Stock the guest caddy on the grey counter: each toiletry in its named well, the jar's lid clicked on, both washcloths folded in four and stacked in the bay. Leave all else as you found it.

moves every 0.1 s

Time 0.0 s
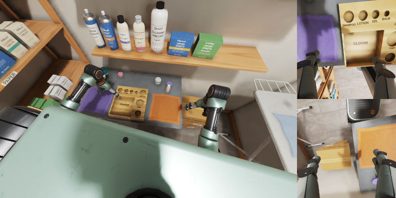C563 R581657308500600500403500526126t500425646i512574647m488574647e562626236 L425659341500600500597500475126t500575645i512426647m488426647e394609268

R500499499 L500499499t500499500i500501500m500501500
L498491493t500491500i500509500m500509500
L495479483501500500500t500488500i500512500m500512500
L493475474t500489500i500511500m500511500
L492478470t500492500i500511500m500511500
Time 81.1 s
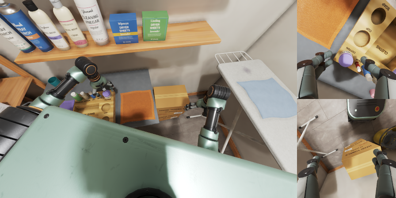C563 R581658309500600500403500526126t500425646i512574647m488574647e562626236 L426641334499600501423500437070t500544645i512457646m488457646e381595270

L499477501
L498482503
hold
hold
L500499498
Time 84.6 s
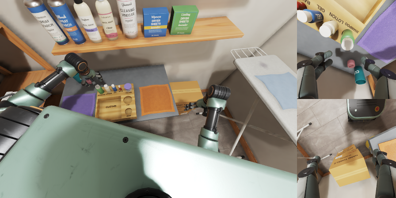C563 R581658308500600500403500526126t500425646i512574647m488574647e562625236 L400643356484596522422502438070t500544645i512457646m488457646e375583272

L463535517505509503500
L463537515502510501500
L463538513497511499500
L465537511493511497500
L471530512491509497500
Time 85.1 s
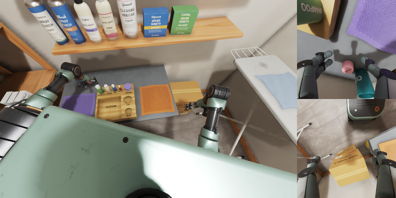C563 R581658308500600500403500526126t500425646i512574647m488574647e562625236 L380663365489597523412501453070t500544645i512457646m488457646e381592273

L480520513492507497500
L491510508495504498500
hold
hold
hold
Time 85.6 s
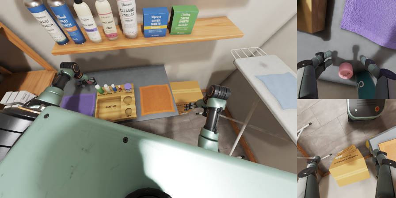C563 R581658308500600500403500526126t500425646i512574647m488574647e562626236 L374669368493599516409500459070t500544645i512457646m488457646e387597281

hold
hold
L496501510t500495500i500505500m500505500
L490502521
L489503526t500499500i500501500m500501500
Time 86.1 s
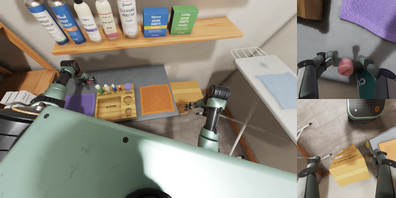C563 R581657309500600500403500526126t500425646i512574647m488574647e562626236 L372670373493598516409501459064t500541645i512460647m488460646e392597287

L489504526500500501500t500496500i500503500m500503500
L490503523t500499500i500501500m500501500
L491502519t500495500i500504500m500504500
L495500512t500499500i500501500m500501500
hold
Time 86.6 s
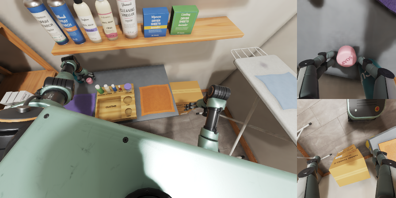C563 R581658308500600500403500526126t500425646i512574647m488574647e562625236 L367672384493599516409500459058t500537645i512463647m488463646e403589306

Lt500501500
L500499497t500501500
Lt500498500i500502500m500502500
Lt500495500i500505500m500505500
hold
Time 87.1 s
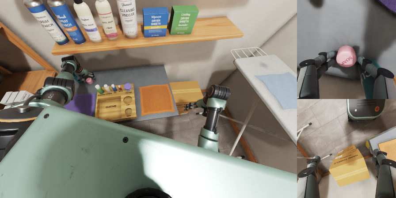C563 R581658308500600500403500526126t500425646i512574647m488574647e562625236 L367672384493598516409500459053t500535645i512465647m488465646e403590306

Lt500495500i500505500m500505500
Lt500495500i500505500m500505500
Lt500495500i500505500m500505500
Lt500495500i500505500m500505500
Lt500499500i500501500m500501500
Lt500495499i500503499m500503499
Lt500491497i500506498m500506498
Lt500488497i500509498m500508498
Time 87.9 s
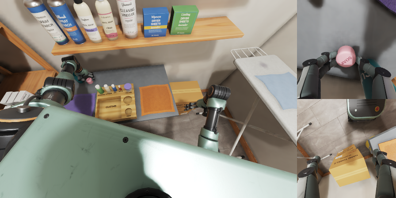C563 R581658308500600500403500526126t500425646i512574647m488574647e562625236 L367672384493598516409500459042t500529645i512471646m488471646e403590306

L501495498502502502500
L504491496504505504500m500508498
L507489493505507506500
L510490492507509507500
L515492491510512508500
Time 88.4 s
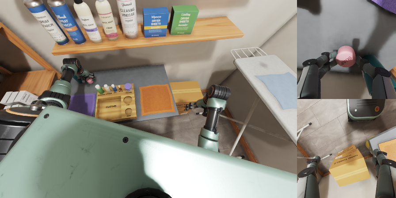C563 R581657308500600500403500526126t500425646i512574647m488574647e562626236 L370668382485595526405494470041t500529645i512471646m488471646e396597292

L518493490512515510500
L523491488514518510500
L529487487517520509500
L536482488515522506500
L542475489512522504500
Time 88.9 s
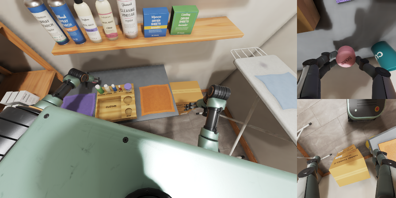C563 R581657308500600500403500526126t500425646i512574647m488574647e562626236 L385662377486582555402482502041t500529645i512471646m488471646e383597269

L543470492507520502500
L543468493502519501500
L543466493497518500500
L545464490493518500500
L548464485491519501500
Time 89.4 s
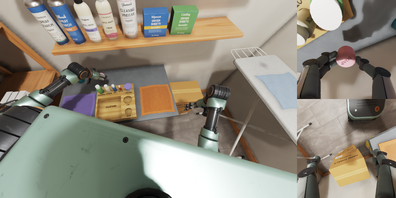C563 R581658308500600500403500526126t500425646i512574647m488574647e562625236 L410644373504583555409481536041t500529645i512471646m488471646e375586268

L550467479489520502500
L549476471488521503500
L546484465489521502500
L543492460490521502500
L539499457490521503500
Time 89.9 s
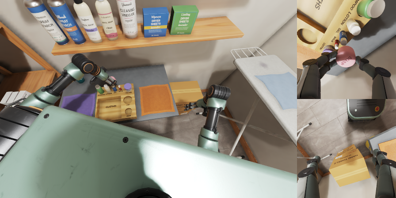C563 R581658308500600500403500526126t500425646i512574647m488574647e562625236 L435636355517593533431488571041t500529645i512471646m488471646e379591271

L536506454491520503500
L535510452492520503500
L533514450493520503500
L532517448494520503500
L529520449495519504500
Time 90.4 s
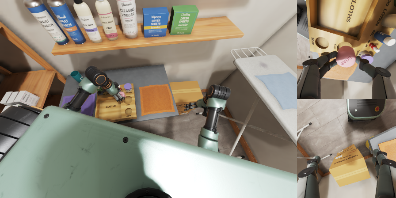C563 R581658308500600500403500526126t500425646i512574647m488574647e562626236 L452643331520597515460494591041t500529645i512471646m488471646e395611261

L527522451495518504500
L523522458495515503500
L518522465496512502500
L511516478498508502500
L504508490
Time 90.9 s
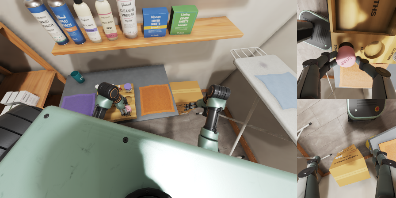C563 R581658309500600500403500526126t500425646i512574647m488574647e562626236 L462654310517598503484500599041t500529645i512471646m488471646e424624240

hold
hold
hold
hold
L500505500
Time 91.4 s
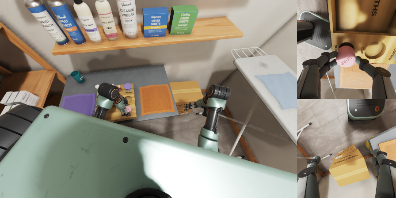C563 R581658309500600500403500526126t500425646i512574647m488574647e562626236 L462655310517599503484500599041t500529645i512471646m488471646e425624239

L499511500
L499513499
L499511499
L500510499
L500509500
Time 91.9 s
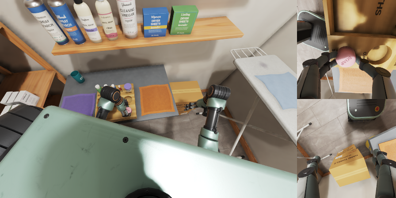C563 R581658309500600500403500526126t500425646i512574647m488574647e562626236 L462662311517599503484500599041t500529645i512471646m488471646e426624237

L500505499
L500501499
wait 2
Lt500494499i500504500m500504500
L500500499t500501500i500501500m500501500
Lt500502500i500499500m500499500
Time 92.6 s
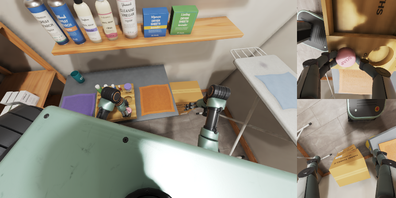C563 R581658309500600500403500526126t500425646i512574647m488574647e562625236 L462663311517599503484500599042t500530645i512470647m488470646e426624236

Lt500503500i500497500m500497500
Lt500503500i500495500m500496500
Lt500508500i500490500m500492500
Lt500516500i500480500m500484500
Lt500518500i500474499m500483500
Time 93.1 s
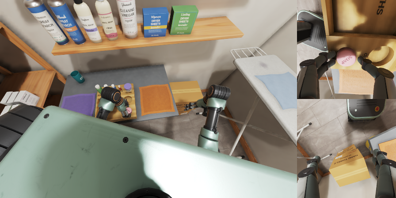C563 R581658309500600500403500526126t500425646i512574647m488574647e562626236 L462663311517599503484500599060t500539646i512463646m488462647e426624236

Li500475499m500487500
Li500481498
Li500500501m500497500
Li500508501
Li500510501
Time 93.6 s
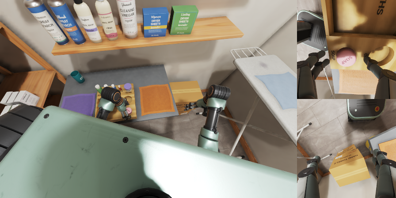C563 R581658309500600500403500526126t500425646i512574647m488574647e562626236 L462663311517599503484500599089t500552646i512443646m488450647e426624236

L500498500
L496492499
L489483498
L482476497
L479473496
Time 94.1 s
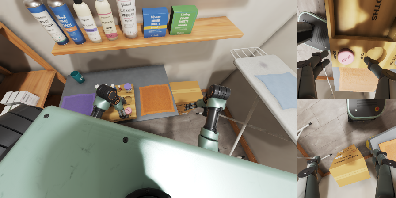C563 R581658309500600500403500526126t500425646i512574647m488574647e562626236 L458657310517599503484499599086t500552646i512448646m488449647e414621239

L479473498
L480474506500496501500
L480476516500491503500
L479477532500485505500
L475477545499478505500
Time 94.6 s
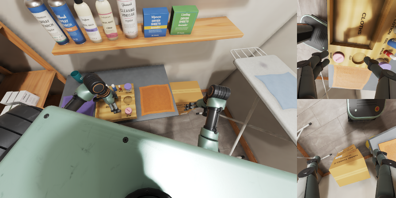C563 R581658309500600500403500526126t500425646i512574647m488574647e562626236 L446643317512599505472498596086t500552646i512448646m488449647e388605257

L474481549499472503500
L474486549500469501500
L474491545500468498500
L475495539502468496500
L475498533504469495500
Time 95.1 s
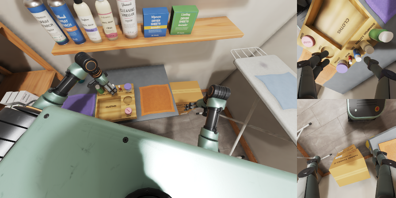C563 R581658308500600500403500526126t500425646i512574647m488574647e562625236 L432637342509599509425501566086t500552646i512448646m488449647e383596273

L474501531505469494500
L472504528507469493500
L470506526509469494500
L466508523509469496500
L463511520510470497500
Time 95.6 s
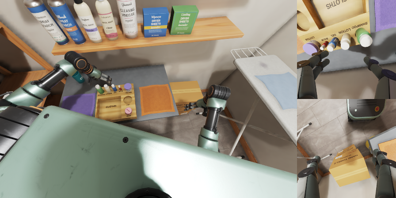C563 R581658308500600500403500526126t500425646i512574647m488574647e562626236 L418639357510596525402505519086t500552646i512448646m488449647e373581272

L460513517510473499500
L457514514508475501500
L451517513508475502500
L446519512507476503500
L444520509505478504500
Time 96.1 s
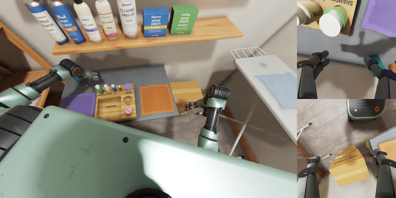C563 R581658308500600500403500526126t500425646i512574647m488574647e562625236 L390649367491591541406506467086t500552646i512448646m488449647e371576270

L444520508504479505500
L446519508503482506500
L448518509502484505500
L458514510502489504500
L470510509501493503500
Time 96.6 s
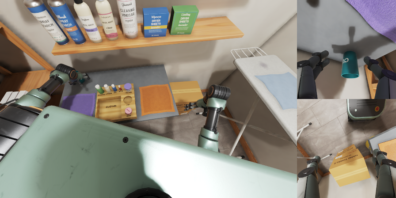C563 R581658308500600500403500526126t500425646i512574647m488574647e562625236 L361659372471587540421501439086t500552646i512448646m488449647e378589272

L485505505
hold
hold
hold
hold
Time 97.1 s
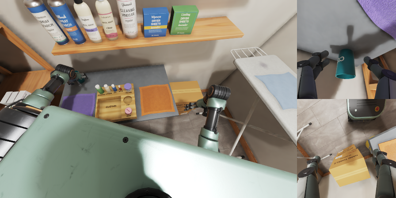C563 R581658308500600500403500526126t500425646i512574647m488574647e562626236 L357661374469587539422500437086t500552646i512448646m488449647e380591274

hold
hold
L501497499
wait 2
L499499500t500502500i500501500m500501500
L493501508t500497500i500505500m500505500
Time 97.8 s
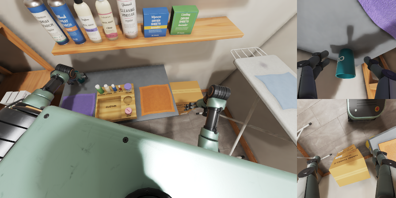C563 R581658308500600500403500526126t500425646i512574647m488574647e562626236 L356661374468587539422500437087t500553646i512449646m488450647e380591274

L486502516
L482503521t500495500i500505500
L481504521
L483503520t500497500
L486502517t500499500i500502500m500502500
